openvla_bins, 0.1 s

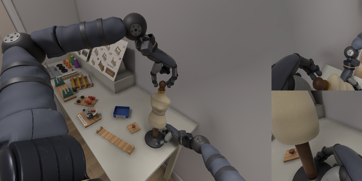R 109 241 704, -75 50 43, -2 -67 74, 66, tips 21 6 124, 24 87 125, 9 87 124, -10 41 64, -21 39 58. L 101 -26 502, 0 80 60, -99 7 -10, 31, tips 15 -23 124, 24 -70 126, 6 -69 125, -10 -40 66, -22 -39 59. Base. Head 45 37. Camera 1438, 0 -80 -60

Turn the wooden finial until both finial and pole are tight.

128 128 128 128 128 128 170 128 128 128 128 128 128 128 128 128 128 128 128 128 128 128 128 128 128 128 101 108 84 128 128 128 128 128 128 128 128 128 128 128 128 128 128 128 128 128 128 128 128
